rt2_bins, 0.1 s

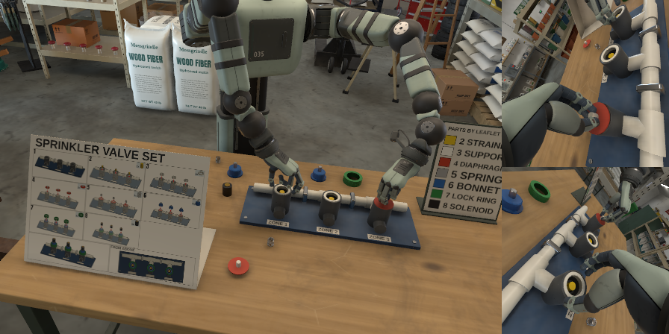R 489 -84 97, 0 -1 -100, 62 78 -1, 50, tips 13 8 105, 20 70 105, 5 70 105, -8 34 55. L 619 151 103, 0 -1 -100, -35 94 -1, 5, tips 13 -29 105, 20 -47 106, 5 -47 105, -9 -36 47. Base. Camera 1171 -449 707, -76 30 -58, 33 94 4

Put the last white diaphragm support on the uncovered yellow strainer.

0 128 128 128 128 128 128 96 128 128 128 128 128 128 128 128 128 128 128 128 128 128 128 128 128 128 237 128 128 128 128 127 129 128 128 128 128 128 128 128 128 128
